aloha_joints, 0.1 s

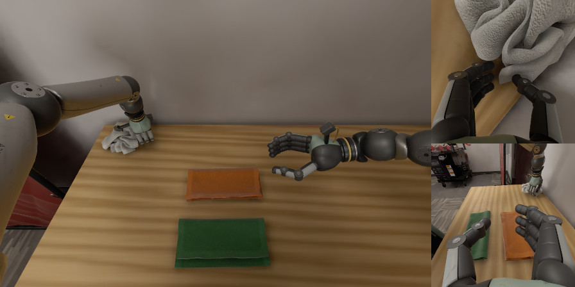R joints 88 82 -105 121 -20 42 146, 437 -163 1031, 5 95 -31, 100 -4 5, 44, tips 0 -32 145, 23 30 147, 0 30 147, -23 30 147. L joints 91 22 -128 50 -52 10 -28, 737 321 810, 24 11 -96, 87 42 27, 32, tips 0 25 145, 23 -24 147, 0 -24 147, -23 -24 147. Torso joints 719. Base. Head 0 49. Camera 133 -1 1442, 66 0 -75, 0 -100 0
[1.592, 0.386, -2.226, 0.879, -0.913, 0.173, -0.482, 0.25, 0.000, 0.025, 0.145, 0.023, -0.024, 0.147, 0.000, -0.024, 0.147, -0.023, -0.024, 0.147, 1.532, 1.439, -1.826, 2.109, -0.346, 0.731, 2.551, 0.35, 0.000, -0.032, 0.145, 0.023, 0.030, 0.147, 0.000, 0.030, 0.147, -0.023, 0.030, 0.147, 0.719, 0.000, 0.000, 0.000, 0.001, 0.850]

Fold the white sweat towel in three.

[1.580, 0.378, -2.227, 0.861, -0.905, 0.176, -0.485, 0.25, 0.000, 0.026, 0.145, 0.023, -0.024, 0.147, 0.000, -0.024, 0.147, -0.023, -0.024, 0.147, 1.532, 1.439, -1.826, 2.109, -0.346, 0.731, 2.551, 0.35, 0.000, -0.032, 0.145, 0.023, 0.030, 0.147, 0.000, 0.031, 0.147, -0.023, 0.030, 0.147, 0.719, 0.000, 0.000, 0.000, 0.001, 0.852]
